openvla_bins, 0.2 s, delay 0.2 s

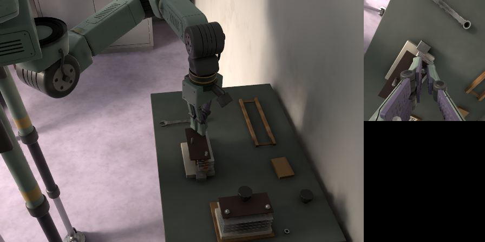R 49 9 953, 1 73 68, 75 -46 48, 7. Base. Camera 1528, -1 -73 -69

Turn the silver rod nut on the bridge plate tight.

128 128 128 129 192 188 14 128 128 128
